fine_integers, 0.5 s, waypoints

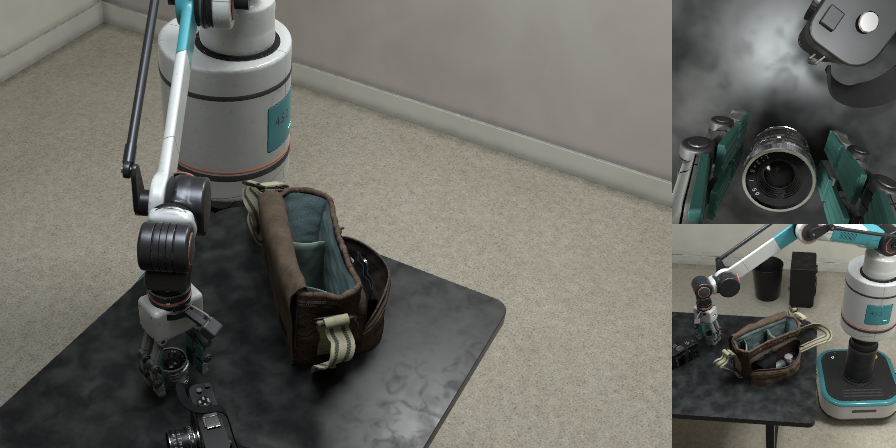R 306 -793 39, 0 1 -100, -49 -87 0, 66. Camera 889 -1733 1204, -26 74 -62, 93 37 5
30615,-79309,3943,-30348,7919,14,6570

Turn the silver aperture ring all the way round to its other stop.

30642,-79282,3978,-30366,7834,24,3972
